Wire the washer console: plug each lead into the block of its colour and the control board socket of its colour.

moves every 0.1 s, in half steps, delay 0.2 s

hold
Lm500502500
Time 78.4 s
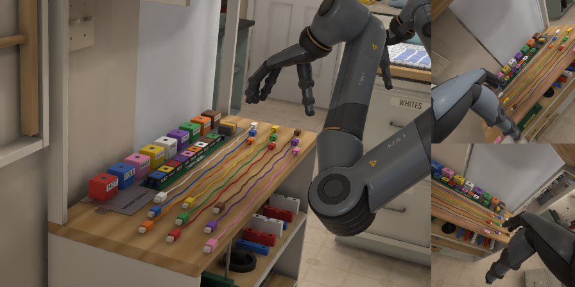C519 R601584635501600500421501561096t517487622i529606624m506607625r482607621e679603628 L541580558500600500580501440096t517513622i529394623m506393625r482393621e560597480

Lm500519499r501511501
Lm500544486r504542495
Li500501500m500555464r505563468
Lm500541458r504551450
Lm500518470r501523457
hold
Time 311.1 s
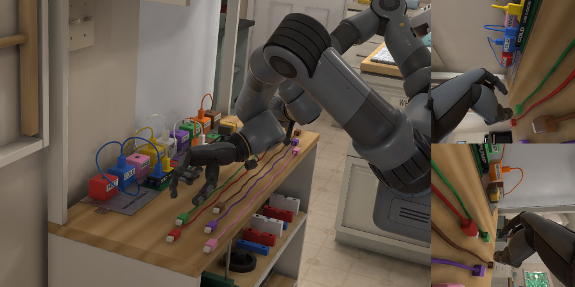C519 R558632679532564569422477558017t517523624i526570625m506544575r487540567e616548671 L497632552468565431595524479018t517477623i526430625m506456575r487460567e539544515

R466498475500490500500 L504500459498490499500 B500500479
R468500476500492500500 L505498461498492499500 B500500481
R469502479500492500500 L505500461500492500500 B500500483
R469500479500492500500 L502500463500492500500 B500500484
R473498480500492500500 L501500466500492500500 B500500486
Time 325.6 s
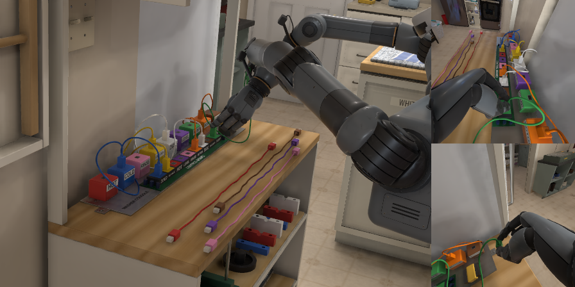C519 R536606710449577461461520590002t516534623i525561625m506545563r486543557e657569686 L513629660441577526516480597000t517464624i524447625m506456573r487459565e551572589

L500498500t501498500
Li500502499
L498500499
Lt501500500i500501500
Lt501506500i501494500m500500501r500500501
Lt500512500i501487500m500500502r500500502
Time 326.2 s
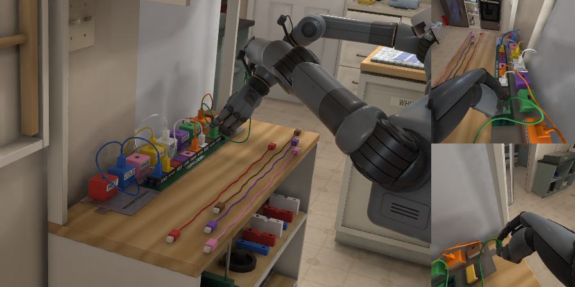C519 R536606710449577461461520590002t516534623i525561625m506545563r486543557e657569686 L513629661442577526516480597000t516463624i524446625m506456573r487459565e551572589

Lt500514500i501485500
Lt500510500
hold
hold
hold
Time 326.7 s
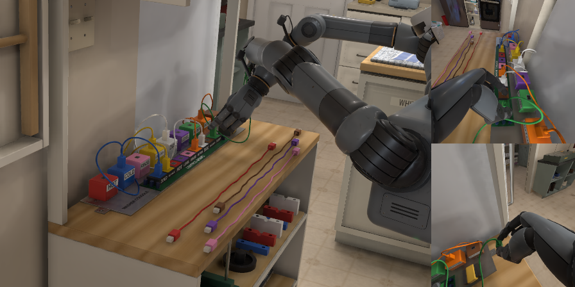C519 R536606710449577461461520590002t516534623i525561625m506545563r486543557e657569686 L512629661442577526516480597017t517477624i526431625m506456575r487459567e551572589

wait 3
L503498499
L503496499
L503492499
L507488492
L517484481
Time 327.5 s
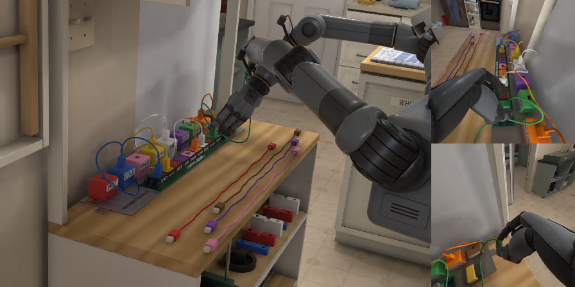C519 R536606710449577461461520590002t516534623i525561625m506545563r486543557e657569686 L513628660442577526516480597018t517478624i526430625m506456575r487459567e551571589

L523480457
L527474429e472432446
L521472404493504495500
L512472386480512491500
R491496484500504500500 L502474378469520487500
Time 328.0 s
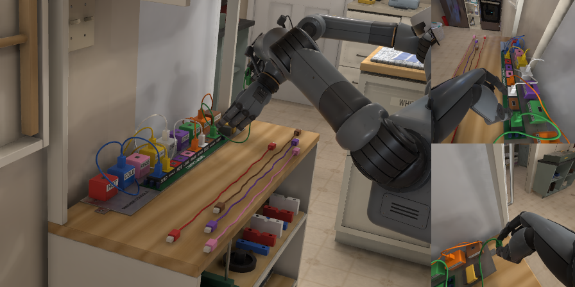C519 R536606710449577460461520590002t516534623i525561625m506545563r486543557e657569686 L518623649442577526517480596018t517478624i526430625m506456575r487459567e547561582

R474494459500510500500e483480494 L495478375462524482500e480440411
R455492429502520501500e465466490 L489482375458528481500e491444412
R441490403502532501500e441456486 L485486374456530480500e487458409
R434492392501544498500t501509497e417448475 L480490374456530480500e484474407
R429496393501554498500e392444462 L477492378454530480500e486482406
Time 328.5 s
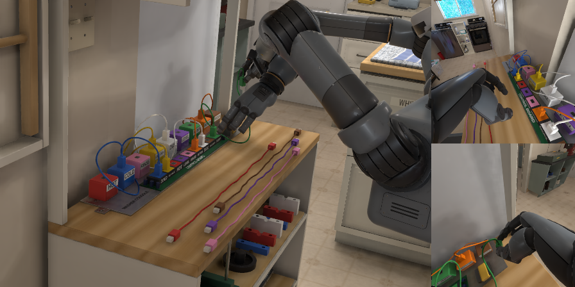C519 R529605699445576466471520593002t516534623i525561625m506545563r486543557e653565685 L519617617456589512538505592018t517478624i526430625m506456575r487459567e541544558

R431502400500558500500t502511497i499489496e376448448 L474496381454532480500e490488408
R439506409502562501500t503513496i499486495 L473498383454532480500
R446516420502562501500t504515495i499485494 L472502386454532480500
R449524429499562502500t504517494i498483493 L471506390454532480500
R453534439499558502500t505519493i499481492 L470508392456532480500
